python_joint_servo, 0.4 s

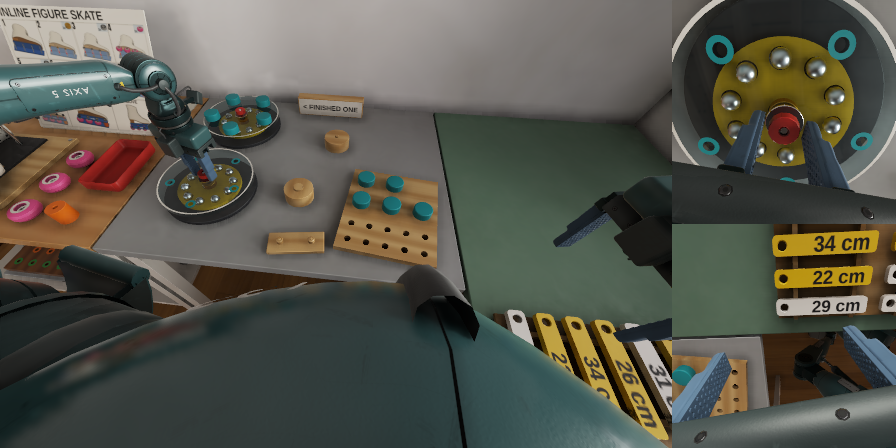R joints 86 68 -69 137 -78 102 139, 303 -239 184, 0 1 -100, -93 -36 -1, 106. L joints 105 75 -118 96 -88 76 -166, 426 446 61, 0 0 -100, -9 -100 0, 37. Torso joints 348. Base. Head 17 54. Camera 99 22 466, 56 17 -81, 30 -96 0
right.servo_j([1.503, 1.181, -1.207, 2.387, -1.365, 1.782, 2.426])
right.gripper.move(0.106)
left.servo_j([1.840, 1.314, -2.067, 1.677, -1.528, 1.330, -2.893])
left.gripper.move(0.037)
torso.move(0.348)
base.move(0.000, 0.000, 0.000)
head.move(0.301, 0.949)

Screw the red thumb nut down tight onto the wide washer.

right.servo_j([1.505, 1.180, -1.206, 2.386, -1.363, 1.784, 2.426])
left.servo_j([1.870, 1.305, -2.102, 1.677, -1.524, 1.330, -2.280])
torso.move(0.347)
head.move(0.300, 0.949)
